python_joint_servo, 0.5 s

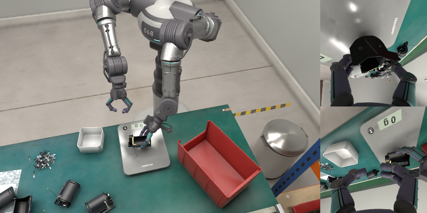R joints 121 -13 37 71 -43 -33 -57, 431 60 897, 36 22 -91, -42 91 6, 20, tips 0 -16 84, 8 15 85, -8 15 85. L joints 120 -5 -13 95 116 -30 100, 455 173 836, 58 -26 -77, 76 51 39, 51, tips 0 32 96, 8 -31 97, -8 -30 97. Torso joints 274. Camera 809 466 1613, -52 -33 -79, -53 85 0
right.servo_j([2.111, -0.224, 0.637, 1.241, -0.749, -0.571, -0.987])
right.gripper.move(0.020)
right.move_thumb(0.000, -0.016, 0.084)
right.move_index(0.008, 0.015, 0.085)
right.move_middle(-0.008, 0.015, 0.085)
left.servo_j([2.092, -0.086, -0.222, 1.667, 2.023, -0.532, 1.741])
left.gripper.move(0.051)
left.move_thumb(0.000, 0.032, 0.096)
left.move_index(0.008, -0.031, 0.097)
left.move_middle(-0.008, -0.030, 0.097)
torso.move(0.274)

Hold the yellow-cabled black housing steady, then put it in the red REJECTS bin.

right.servo_j([2.035, -0.257, 0.624, 1.150, -0.754, -0.579, -1.003])
right.move_thumb(0.000, -0.017, 0.084)
right.move_index(0.008, 0.016, 0.085)
right.move_middle(-0.008, 0.016, 0.085)
left.servo_j([2.135, -0.219, -0.230, 1.712, 2.175, -0.575, 1.384])
left.gripper.move(0.036)
left.move_thumb(0.000, 0.008, 0.091)
left.move_index(0.008, -0.008, 0.093)
left.move_middle(-0.008, -0.008, 0.093)
